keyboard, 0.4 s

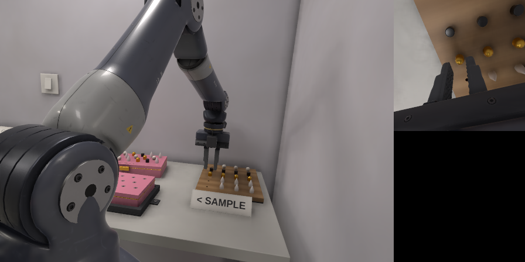R 64 261 722, 0 100 1, 99 0 -17, 22. Base. Camera 1174, 1 19 98, 100 -6 0

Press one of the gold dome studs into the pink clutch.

> d1 f20
